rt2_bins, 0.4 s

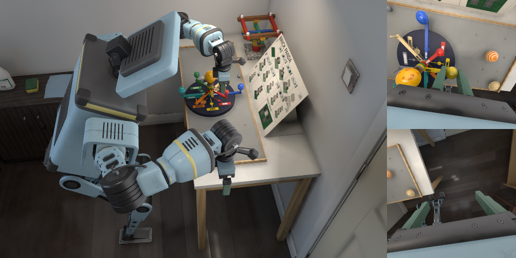R 444 -400 321, 0 0 -100, 0 -100 0, 110. L 537 145 177, 1 0 -100, -8 -100 0, 26. Base. Camera 309 -994 1299, 5 63 -77, 99 -11 -3

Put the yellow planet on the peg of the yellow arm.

0 128 128 128 128 128 128 0 100 153 116 127 128 142 199 128 128 128
